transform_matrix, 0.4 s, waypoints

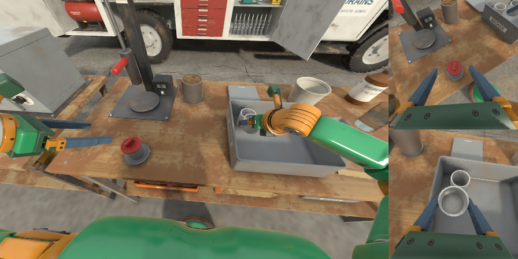R 464 -183 120, 63 3 -78, 5 -100 0, 65. L 310 286 215, 59 -28 -76, -44 -90 -1, 80. Camera 127 7 492, 61 5 -79, 8 -100 0
right matrix: 0.775 0.048 0.631 0.464 0.038 -0.999 0.029 -0.183 0.631 0.002 -0.775 0.120; gripper: 0.065
left matrix: 0.676 -0.442 0.589 0.310 -0.340 -0.897 -0.283 0.286 0.653 -0.009 -0.757 0.215; gripper: 0.080

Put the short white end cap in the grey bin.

right matrix: 0.772 0.008 0.636 0.471 0.010 -1.000 0.001 -0.209 0.636 0.006 -0.772 0.047; gripper: 0.055
left matrix: 0.677 -0.442 0.589 0.309 -0.340 -0.897 -0.282 0.285 0.653 -0.009 -0.757 0.215
